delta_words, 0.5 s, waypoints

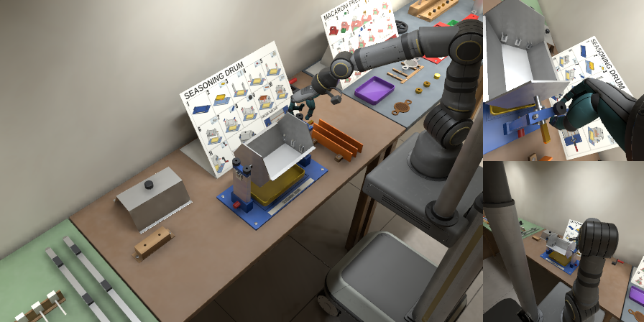R 175 928 1083, 2 100 0, -99 2 17, 17, tips 12 19 104, 12 61 105, 5 36 62. Base. Camera 1116, -1 72 69, 100 1 0

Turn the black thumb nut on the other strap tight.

R left 3 up 2 ccw 60 tipleft 1 close 1t500501500i500499500m500500500 B500500500
